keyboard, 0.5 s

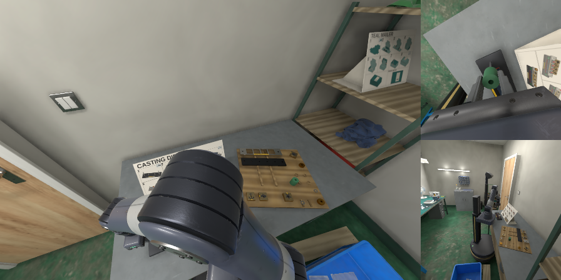R -242 628 125, 0 100 0, -21 0 98, 33. Base. Head 9 45. Camera 765, 0 71 71, 100 0 0

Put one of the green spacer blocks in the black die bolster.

> d2 f24 w4 k2 j1 x33
